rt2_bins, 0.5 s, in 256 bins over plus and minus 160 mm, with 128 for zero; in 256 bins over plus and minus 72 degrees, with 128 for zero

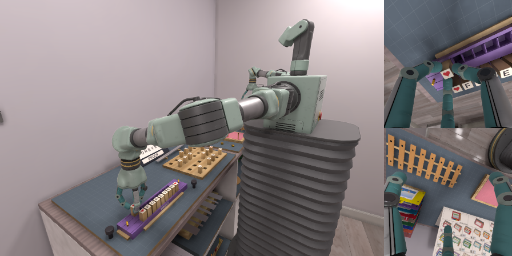R 471 -641 279, 0 0 -100, 0 100 0, 142, tips 0 -82 147, 71 41 147, -71 41 147. L 354 616 70, 2 3 -100, 18 -98 -3, 21, tips 0 16 146, 18 -10 146, -16 -10 146. Base. Camera -131 872 492, 62 -73 -28, -77 -64 -2

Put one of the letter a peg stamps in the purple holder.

0 128 128 128 128 128 128 0 128 128 128 128 128 128 128 128 128 144 82 153 127 127 180 190 128 134 129 132 126 128 124 126 128 128 128 128
